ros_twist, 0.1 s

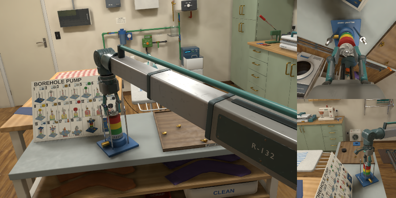R 808 454 171, 0 0 -100, 45 -89 0, 41. Camera -205 356 581, 94 -5 -35, -9 -99 -8

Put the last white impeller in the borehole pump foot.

twist: {linear: {x: 0.000, y: 0.000, z: 0.000}, angular: {x: 0.00, y: 0.00, z: 0.00}}
gripper: {position: 0.051}
